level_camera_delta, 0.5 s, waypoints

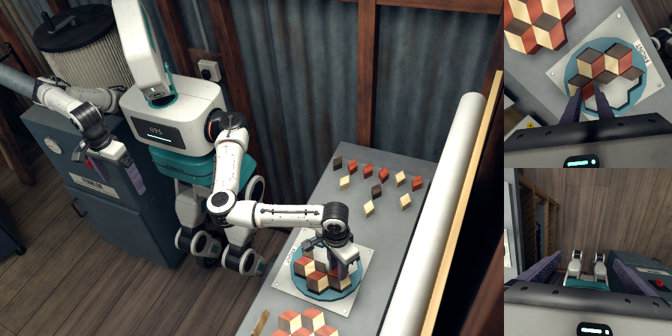R -534 898 864, 0 100 0, -88 0 47, 128. L 61 1146 658, 0 100 0, -53 0 85, 30. Base. Camera 2073, -12 71 69, 99 16 0

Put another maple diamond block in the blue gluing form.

L500500500500500500515
